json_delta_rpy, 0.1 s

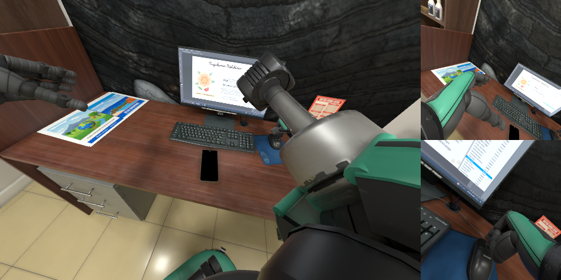R 388 -679 72, 33 -27 -90, 70 -57 43, 0, tips 21 44 80, 17 47 124, 6 44 74, -10 40 66, -22 39 59. L 481 14 390, 11 -86 -50, -99 -9 -7, 96, tips 15 12 123, 21 -106 124, 4 -106 125, -13 -107 122, -28 -104 102. Camera 137 -48 526, 56 -45 -70, -56 -83 9

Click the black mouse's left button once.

{"right": {"position": {"x": 0.6, "y": -1.7, "z": -7.4}}}
